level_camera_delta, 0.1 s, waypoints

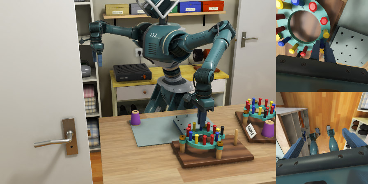R -258 433 1654, 0 100 0, -40 0 92, 110. L 259 558 1070, 0 100 -1, -26 1 97, 14. Base. Camera 673, -1 36 93, 100 3 0

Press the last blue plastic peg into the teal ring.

R500500498500500500500 L500501500501500500508 B500501500
